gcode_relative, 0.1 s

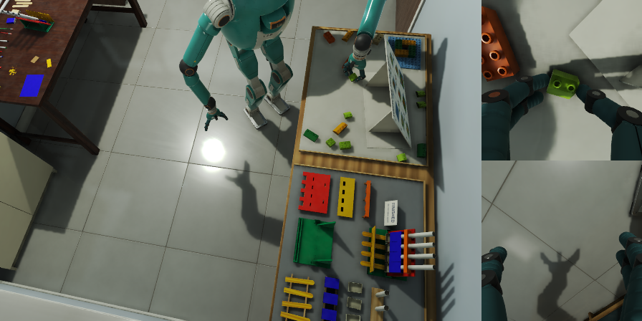R 73 -418 340, 0 -1 -100, 1 100 -1, 126, tips 0 -75 146, 12 74 147, -12 74 147. L 530 195 808, 0 0 -100, 100 9 0, 34, tips 0 25 146, 12 -22 147, -12 -29 146. Base. Camera 1225 -745 2304, -39 14 -91, 55 83 -10

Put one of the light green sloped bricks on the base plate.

T2 G91 G1 X0.0 Y0.0 Z0.0 A0.0 B0.0 C0.0 S17.2
T2 M100 (index) 0.0 5.1 -1.5
